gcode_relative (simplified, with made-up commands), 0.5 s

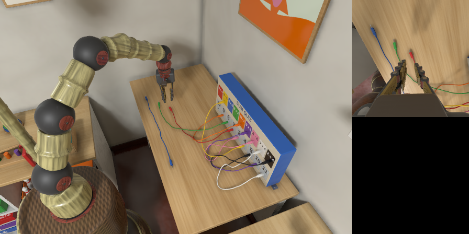R 632 323 115, 2 1 -100, 89 -46 1, 24. Camera 242 -584 989, 29 62 -72, 88 -48 -6

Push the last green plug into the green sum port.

G91 G1 X-22.7 Y74.5 Z-37.6 A-0.1 B0.1 C5.2 S23.8
